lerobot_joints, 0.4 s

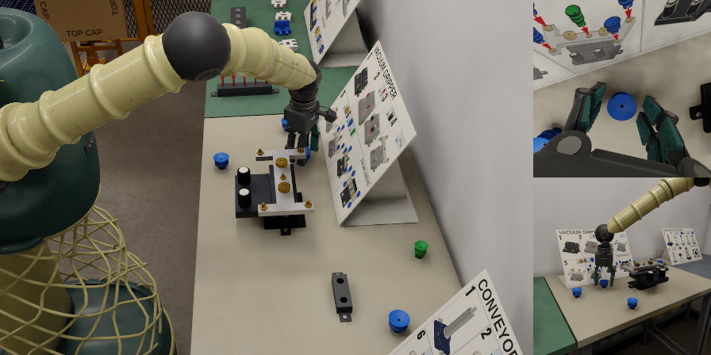R joints 121 0 48 93 -53 -53 96, 704 164 34, 0 0 -100, -46 -89 0, 62. Torso joints 592. Camera 728 -1095 1017, -7 76 -65, 100 7 -3
{"j1.pos": 120.8, "j2.pos": 0.1, "j3.pos": 48.2, "j4.pos": 93.0, "j5.pos": -53.2, "j6.pos": -53.3, "j7.pos": 96.1, "grip.pos": 55, "t1.pos": 592.0}

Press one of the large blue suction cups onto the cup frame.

{"j1.pos": 120.7, "j2.pos": 0.1, "j3.pos": 48.2, "j4.pos": 93.0, "j5.pos": -53.2, "j6.pos": -53.3, "j7.pos": 96.0, "grip.pos": 21, "t1.pos": 591.9}
